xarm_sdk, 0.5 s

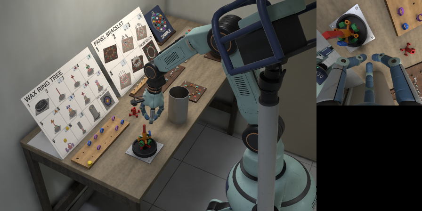R 418 -52 103, 7 6 -100, 41 -91 -2, 15, tips 0 -16 146, 14 8 146, -13 8 146. Base. Camera -63 1022 1186, 29 -70 -65, -92 -39 1
arm.set_servo_cartesian([417.7, -52.5, 103.3, -178.7, -4.9, 24.0])
arm.set_gripper_position(91)
arm.move_thumb(0.0, -15.6, 146.3)
arm.move_index(13.6, 8.0, 146.4)
arm.move_middle(-13.3, 7.9, 146.2)
base.move(0.0, 0.0, 0.0)

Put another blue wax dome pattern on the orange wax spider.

arm.set_servo_cartesian([535.8, -58.9, 73.7, -180.4, -1.0, 49.3])
arm.set_gripper_position(90)
arm.move_thumb(0.0, -15.7, 146.3)
arm.move_index(13.2, 7.8, 146.4)
arm.move_middle(-13.4, 8.1, 146.2)
base.move(-0.1, 0.0, 0.0)
